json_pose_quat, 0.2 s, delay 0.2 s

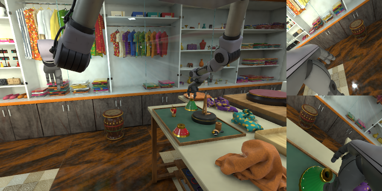R 522 -496 115, -1 0 -100, 97 -25 -1, 34, tips 15 13 124, 24 80 125, 5 44 74, -11 40 66, -27 38 60. L 593 425 290, 0 0 -100, -100 0 0, 96, tips 15 12 123, 26 -105 124, 5 -106 125, -16 -106 122, -40 -102 103. Base. Camera -340 363 440, 87 -42 -26, -44 -90 -3
{"right": {"position": [0.522, -0.496, 0.115], "rotation": [0.001, -0.792, -0.611, 0.004], "gripper": 0.034, "thumb": [0.015, 0.013, 0.124], "index": [0.024, 0.080, 0.125], "middle": [0.005, 0.044, 0.074], "ring": [-0.011, 0.040, 0.066], "little": [-0.027, 0.038, 0.060]}, "left": {"position": [0.593, 0.425, 0.290], "rotation": [0.000, -0.707, 0.707, 0.000], "gripper": 0.096, "thumb": [0.015, 0.012, 0.123], "index": [0.026, -0.105, 0.124], "middle": [0.005, -0.106, 0.125], "ring": [-0.016, -0.106, 0.122], "little": [-0.040, -0.102, 0.103]}, "base": [0.000, 0.000, 0.000]}

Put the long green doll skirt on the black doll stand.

{"right": {"position": [0.523, -0.497, 0.102], "rotation": [-0.002, -0.792, -0.611, -0.002], "gripper": 0.029, "thumb": [0.015, 0.018, 0.124], "index": [0.023, 0.076, 0.125], "middle": [0.005, 0.044, 0.075], "ring": [-0.011, 0.039, 0.066], "little": [-0.027, 0.037, 0.059]}}
